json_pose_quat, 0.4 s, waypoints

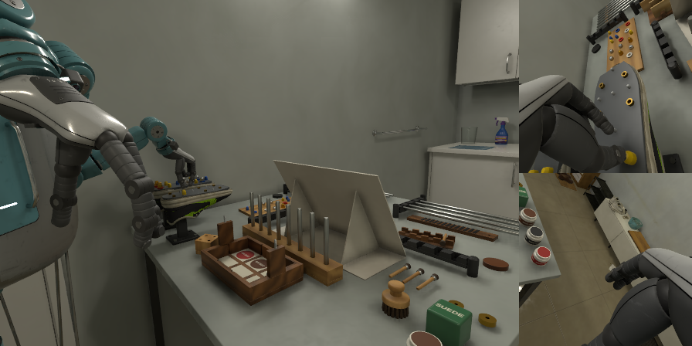R 409 -4 326, 0 0 -100, 100 0 0, 96, tips 15 -12 123, 21 106 124, 4 106 125. L 27 636 202, 0 0 -100, -14 -99 0, 9, tips 15 -30 124, 15 -64 126, 7 -44 74. Base. Camera 654 -193 416, -38 91 -18, 92 38 -4
{"right": {"position": [0.409, -0.004, 0.326], "rotation": [0.000, -0.707, -0.707, 0.000], "gripper": 0.096, "thumb": [0.015, -0.012, 0.123], "index": [0.021, 0.106, 0.124], "middle": [0.004, 0.106, 0.125]}, "left": {"position": [0.027, 0.636, 0.202], "rotation": [0.001, 0.998, -0.071, 0.002], "gripper": 0.009, "thumb": [0.015, -0.030, 0.124], "index": [0.015, -0.064, 0.126], "middle": [0.007, -0.044, 0.074]}, "base": [0.000, 0.000, 0.000]}

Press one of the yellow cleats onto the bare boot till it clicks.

{"right": {"position": [0.409, -0.005, 0.326]}, "left": {"position": [0.026, 0.639, 0.200], "rotation": [0.000, 0.998, -0.071, 0.001], "index": [0.015, -0.065, 0.126]}}
